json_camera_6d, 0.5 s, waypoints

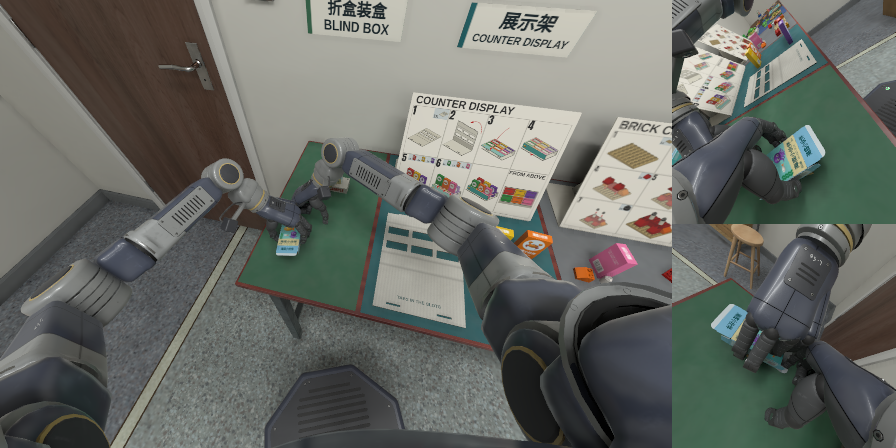R -72 -10 744, 15 70 70, -98 0 21, 45, tips 15 6 124, 15 88 126, 6 44 74, -10 41 66, -21 39 60. L -125 38 695, 2 61 79, -100 0 2, 54, tips 15 -12 124, 24 -81 125, 7 -81 126, -10 -40 66, -21 -40 59. Base. Camera 615, 0 -59 -81
{"right": {"position": [-0.072, -0.010, 0.744], "rotation": [-0.143, 0.719, -0.680, -0.978, 0.000, 0.206], "gripper": 0.045, "thumb": [0.015, 0.006, 0.124], "index": [0.015, 0.088, 0.126], "middle": [0.006, 0.044, 0.074], "ring": [-0.010, 0.041, 0.066], "little": [-0.021, 0.039, 0.060]}, "left": {"position": [-0.125, 0.038, 0.695], "rotation": [-0.011, 0.793, -0.610, -1.000, 0.003, 0.021], "gripper": 0.054, "thumb": [0.015, -0.012, 0.124], "index": [0.024, -0.081, 0.125], "middle": [0.007, -0.081, 0.126], "ring": [-0.010, -0.040, 0.066], "little": [-0.021, -0.040, 0.059]}, "base": [0.000, 0.000, 0.000]}

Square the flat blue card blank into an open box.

{"right": {"position": [-0.071, -0.010, 0.743], "rotation": [-0.143, 0.718, -0.681, -0.977, 0.006, 0.212], "gripper": 0.045, "thumb": [0.015, 0.006, 0.124], "index": [0.015, 0.088, 0.125], "middle": [0.006, 0.043, 0.074], "ring": [-0.010, 0.041, 0.067], "little": [-0.021, 0.039, 0.061]}, "left": {"position": [-0.125, 0.037, 0.696], "rotation": [-0.003, 0.793, -0.609, -1.000, 0.003, 0.009], "gripper": 0.037, "thumb": [0.016, -0.034, 0.121], "index": [0.023, -0.070, 0.124], "middle": [0.006, -0.071, 0.123], "ring": [-0.010, -0.040, 0.061], "little": [-0.021, -0.040, 0.056]}, "base": [0.000, 0.000, 0.000]}
